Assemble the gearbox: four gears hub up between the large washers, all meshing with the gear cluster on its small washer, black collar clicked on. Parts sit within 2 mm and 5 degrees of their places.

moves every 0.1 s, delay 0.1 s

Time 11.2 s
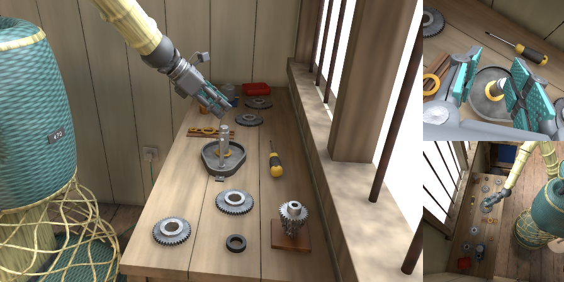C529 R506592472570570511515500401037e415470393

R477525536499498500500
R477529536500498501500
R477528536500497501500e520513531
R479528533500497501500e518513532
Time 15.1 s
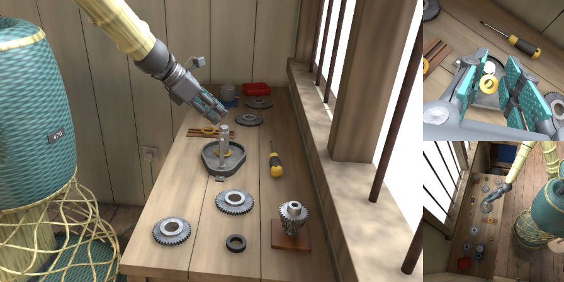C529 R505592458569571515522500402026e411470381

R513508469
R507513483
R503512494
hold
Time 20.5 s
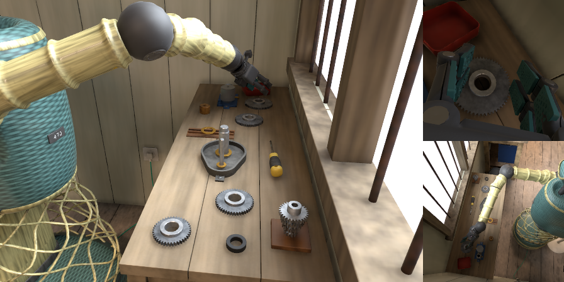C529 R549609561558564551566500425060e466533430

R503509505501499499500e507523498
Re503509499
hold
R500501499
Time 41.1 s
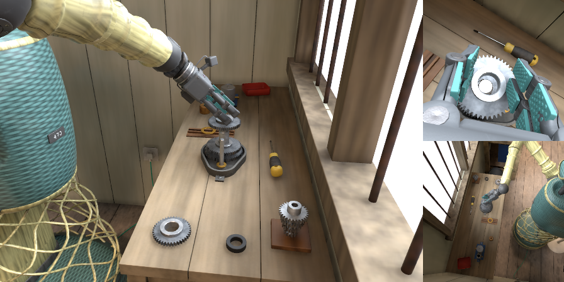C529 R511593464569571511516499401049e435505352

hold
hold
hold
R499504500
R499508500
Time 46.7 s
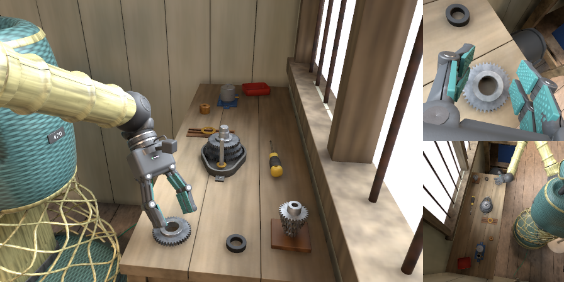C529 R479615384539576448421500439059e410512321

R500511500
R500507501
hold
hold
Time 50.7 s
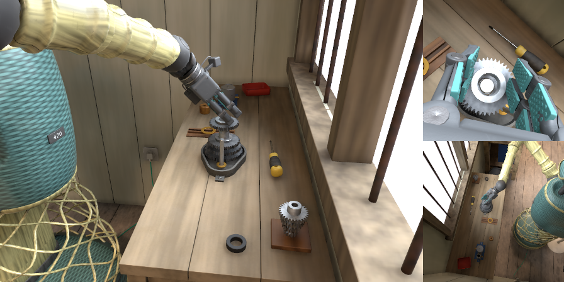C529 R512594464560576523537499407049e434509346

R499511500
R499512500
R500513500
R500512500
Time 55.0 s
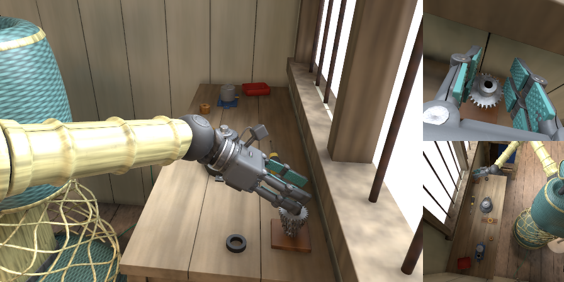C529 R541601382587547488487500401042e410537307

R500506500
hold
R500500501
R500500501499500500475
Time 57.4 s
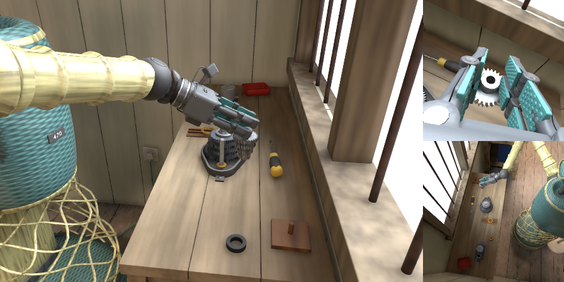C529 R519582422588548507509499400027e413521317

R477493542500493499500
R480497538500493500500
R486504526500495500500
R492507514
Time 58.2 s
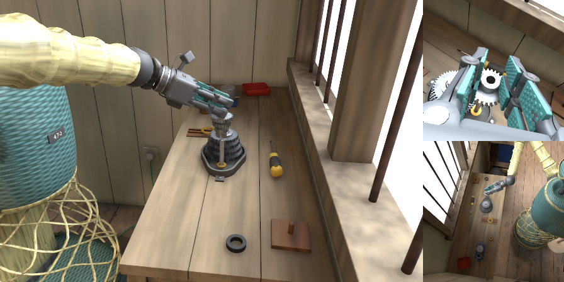C529 R506580446586547520522500403027e421516326

R500502500500500499500
R500505500
R500507500500499499500
R500509501
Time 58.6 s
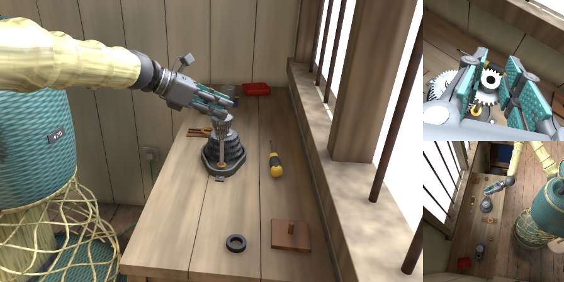C529 R506582446586547520523499403027e422517326

R500516501
R500524501
R500530500
R499531500
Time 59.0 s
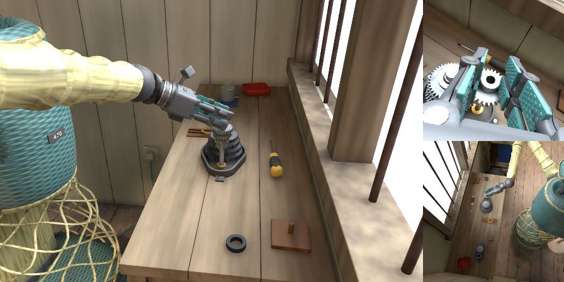C529 R507589447586546520523499403027e425523326

R499525500
R499518500
R499512500
R499509501
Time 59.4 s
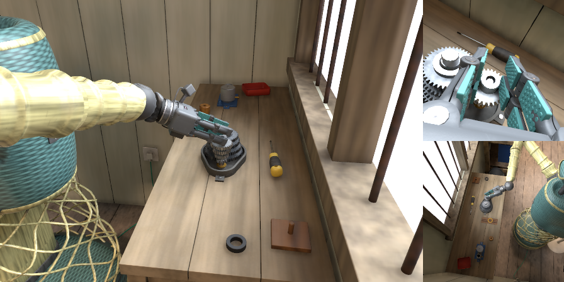C529 R507601446586546520523499403027e430531326

R499504501
hold
hold
R499500501500500500512
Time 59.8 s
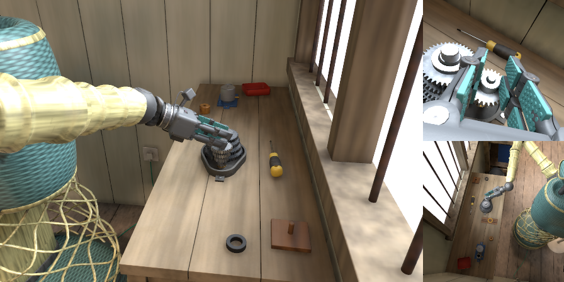C529 R507603446586546520523499403027e431533326

hold
hold
hold
R500495500500500500518
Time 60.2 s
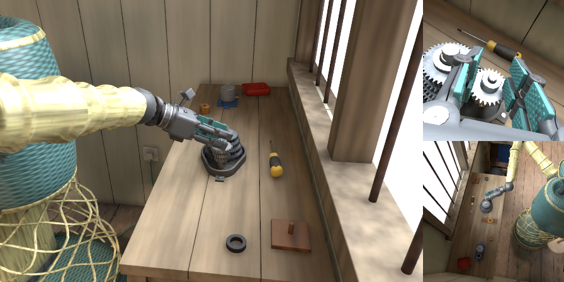C529 R506603447586546520523499403039e431533326

R500486501
R499478507500500501500
R498471516499498503500
R497474529498496505500
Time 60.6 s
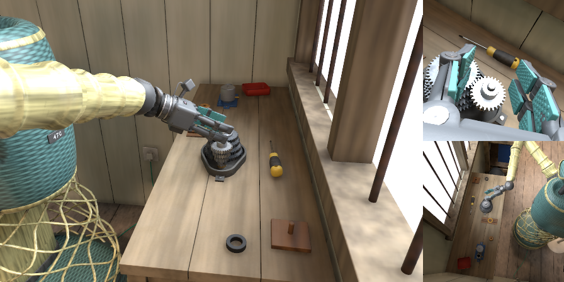C529 R506596448586547521524500403057e430529327

R495482541498495506500
R493494549498494507500
R493504551498493508500
R493511551497493508500
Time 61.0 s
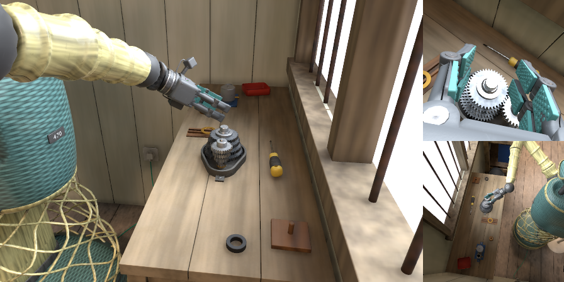C529 R505590464580554525530499405057e434517340

R493514551497493507500
R493519550497493507500
R493524547497494507500
R495530540498495506500
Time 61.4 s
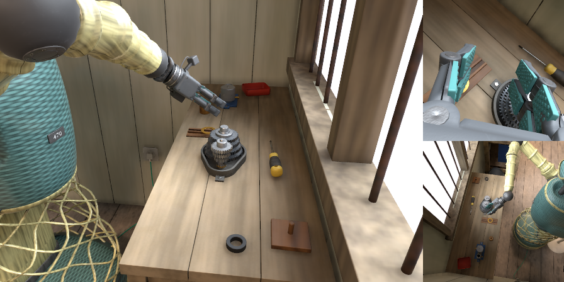C529 R502596486570564530540499408057e445513359

R496535531498496505500
R497534520499497503500
R498526510500498501500
R499515503
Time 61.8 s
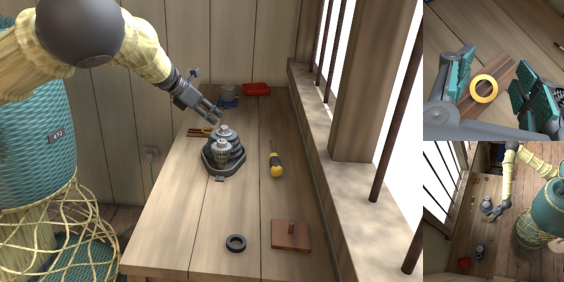C529 R500611500564571531545499411057e455520373

hold
hold
hold
R500500500
R500503500
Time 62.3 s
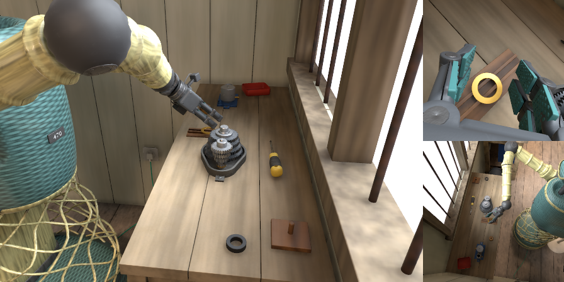C529 R500614501563570532546500411057e457523374

R499509499
R499512499
R499513500
R500509500
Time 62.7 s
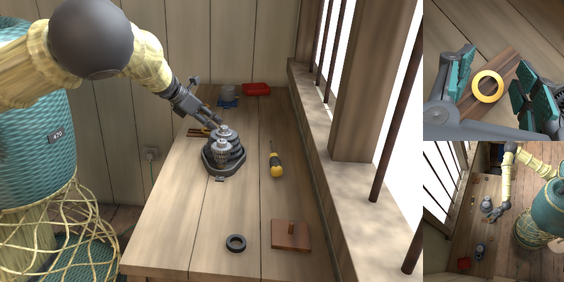C529 R500617501563570532546499411057e458525374

R500504500
hold
R499500500500500500481
hold
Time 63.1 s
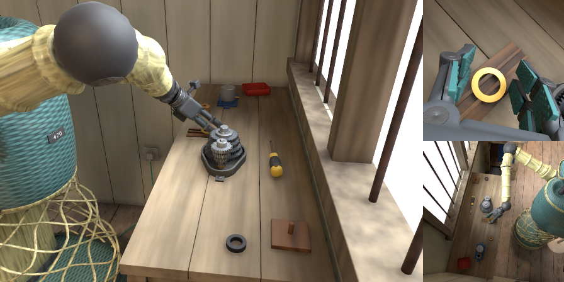C529 R500620501563570532546500411057e459527374

hold
hold
R500499501
R500492501
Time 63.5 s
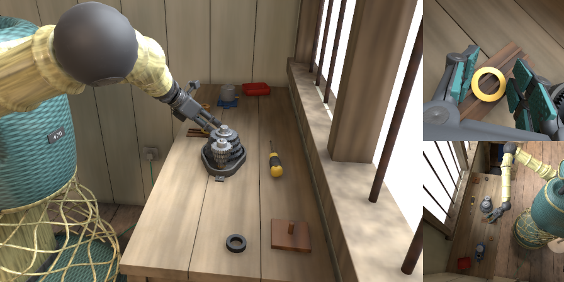C529 R500620501563570532546500411048e459527374

R500483500
R500472497
R502463494
R504459487500501500500
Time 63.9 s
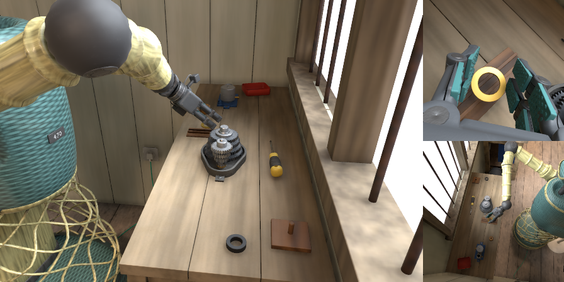C529 R500613500563570532546500411048e456522373

R507460479
R510468469500502500500
R513478461500503500500
R514488457500503500500
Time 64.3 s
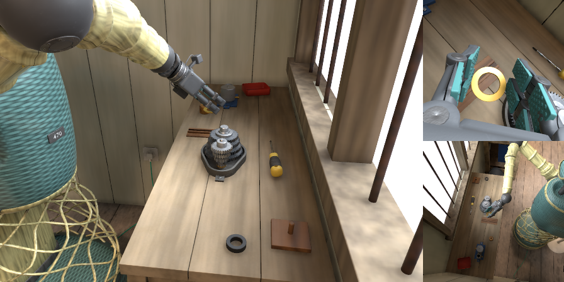C529 R502597491564570531544500410048e446512364

R515494456500503500500
R514499458499503500500
R512502463499503500500
R509505473
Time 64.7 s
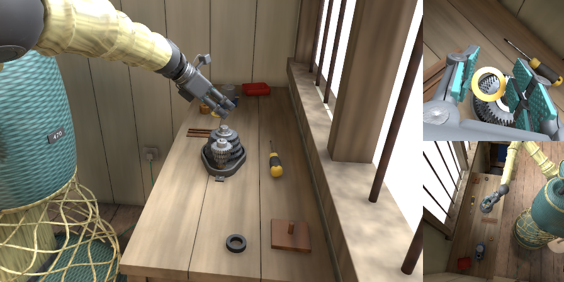C529 R508593472565570528540500409048e437511349

R505506483500502500500
R502504493
R501501498
hold
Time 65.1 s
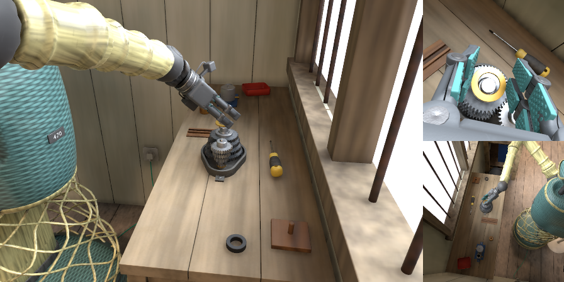C529 R511596464566570527538500407048e434513343

hold
R500500501
hold
R500500502
hold
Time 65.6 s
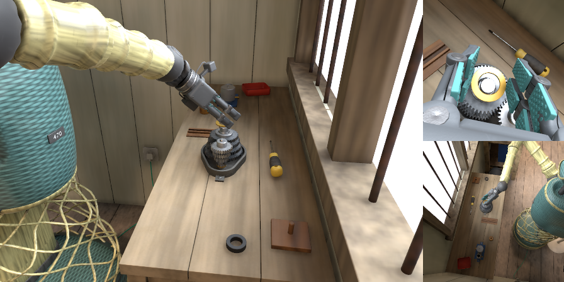C529 R511596464566570526538499407048e434513343

hold
hold
R499504500
R499508500
R499510500
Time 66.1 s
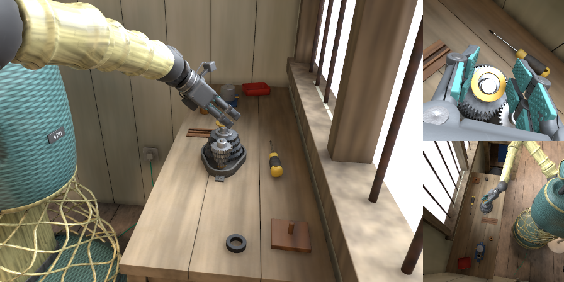C529 R511596464566571526538499407048e435514343

R500510500
R500510500
R500509500
R500505500
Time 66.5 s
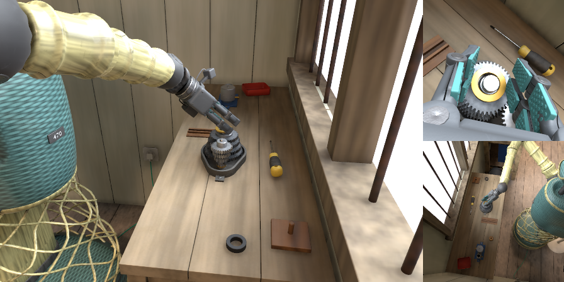C529 R511601464566570526538499407048e437516343

R499502501500500500510
hold
hold
R500500500
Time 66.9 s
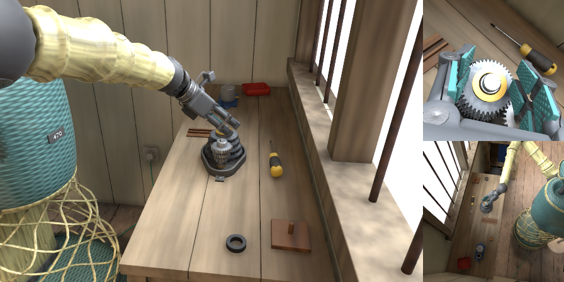C529 R511602464566570526538499407058e437517343

hold
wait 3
R500499499
hold
hold
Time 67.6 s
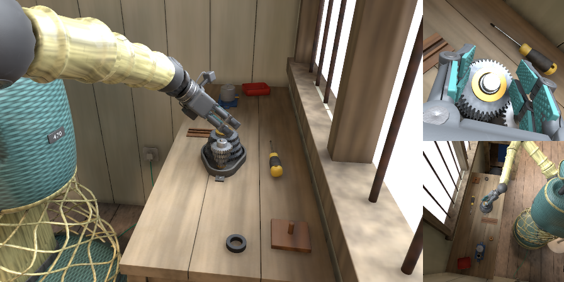C529 R511602464566570526538499407058e437517343

hold
R500491499
R500482495
R500476485500503500500
R501477474500506500495
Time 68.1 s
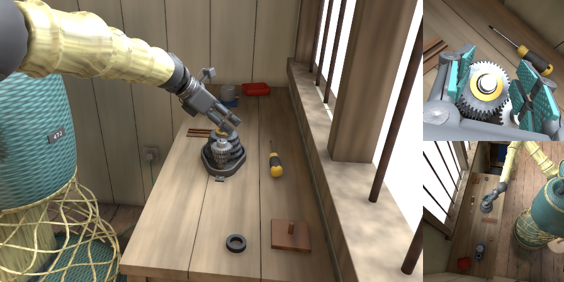C529 R511598463566570526538499407058e435515342

R502485461500508500500
R503495451500509500500
R503505447500510501500
R503510447500511501500
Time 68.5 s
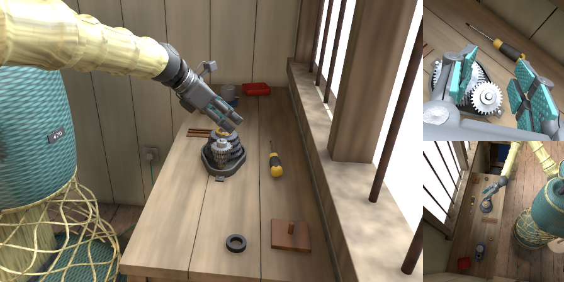C529 R511592447569570519527499404053e424512333

R503512448499511500500
R503513448499511500500e480515474
R502514447500511500500
R502514447500511500500
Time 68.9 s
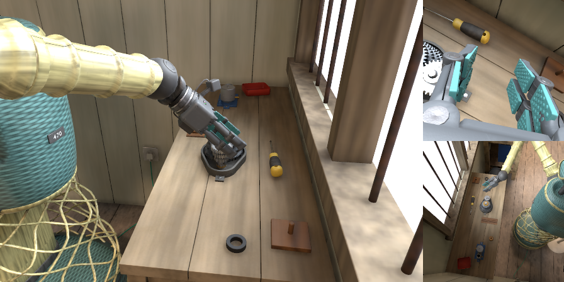C529 R512596426570571509514499401053e414517321

R503513448499511500500
R503513449499511500500
R503515449500511500500
R502516449500510500500
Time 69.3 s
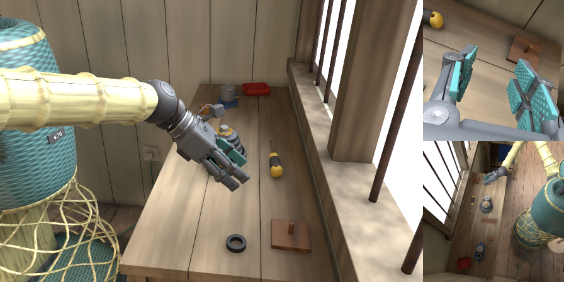C529 R513603400571571496495500400053e405523311

R502519453499509500500
R502520459499509500500
R501519473500507501500
R501516486
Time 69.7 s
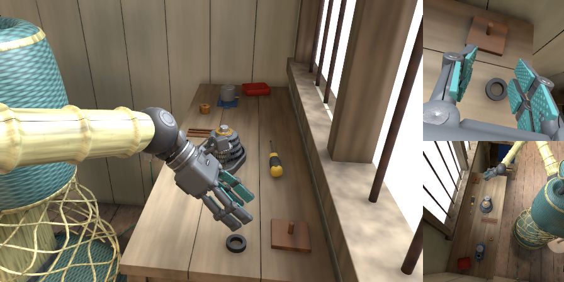C529 R514610381570571487483499401053e397530304

R500509495499501500500
hold
hold
hold
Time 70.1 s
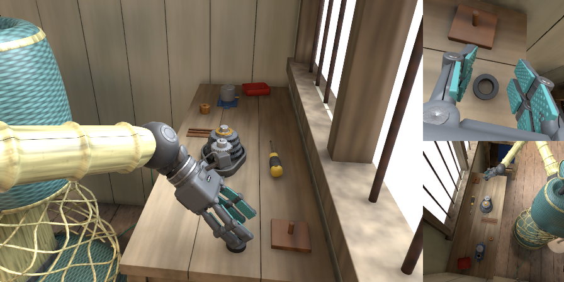C529 R514615375569571484478499402053e397533302

R500506501
R500511501
R500513500
R500512500
